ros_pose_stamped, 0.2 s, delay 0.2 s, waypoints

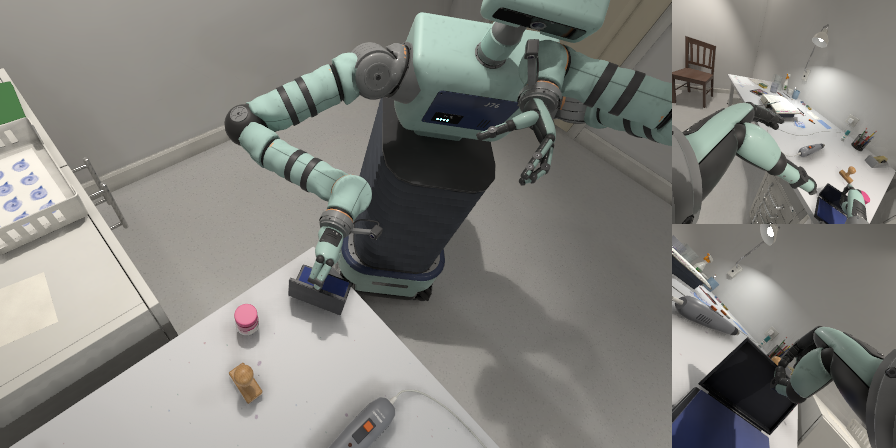R 602 -307 78, 67 -21 -71, 68 -21 70, 0, tips 15 31 91, 16 41 91, 6 37 54. L 444 -41 316, 51 -75 -42, -83 -55 -3, 81, tips 13 10 103, 18 -89 104, 3 -89 105. Camera 909 -334 719, -58 7 -81, -6 99 13
right_pose: {position: {x: 0.6017, y: -0.3072, z: 0.0783}, orientation: {x: 0.744, y: 0.549, z: 0.225, w: 0.307}}
right_gripper: {position: 0.0000}
right_thumb: {thumb_x: 0.0148, thumb_y: 0.0307, thumb_z: 0.0908}
right_index: {index_x: 0.0163, index_y: 0.0412, index_z: 0.0906}
right_middle: {middle_x: 0.0057, middle_y: 0.0370, middle_z: 0.0541}
left_pose: {position: {x: 0.4442, y: -0.0412, z: 0.3165}, orientation: {x: 0.739, y: -0.405, z: 0.479, w: 0.246}}
left_gripper: {position: 0.0806}
left_thumb: {thumb_x: 0.0127, thumb_y: 0.0103, thumb_z: 0.1033}
left_index: {index_x: 0.0178, index_y: -0.0890, index_z: 0.1043}
left_middle: {middle_x: 0.0034, middle_y: -0.0895, middle_z: 0.1053}

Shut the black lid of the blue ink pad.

right_pose: {position: {x: 0.5869, y: -0.3025, z: 0.0791}, orientation: {x: 0.702, y: 0.519, z: 0.289, w: 0.392}}
right_gripper: {position: 0.0001}
right_thumb: {thumb_x: 0.0155, thumb_y: 0.0351, thumb_z: 0.0886}
right_index: {index_x: 0.0169, index_y: 0.0389, index_z: 0.0892}
right_middle: {middle_x: 0.0056, middle_y: 0.0370, middle_z: 0.0548}
left_pose: {position: {x: 0.4442, y: -0.0406, z: 0.3163}, orientation: {x: 0.739, y: -0.405, z: 0.480, w: 0.245}}
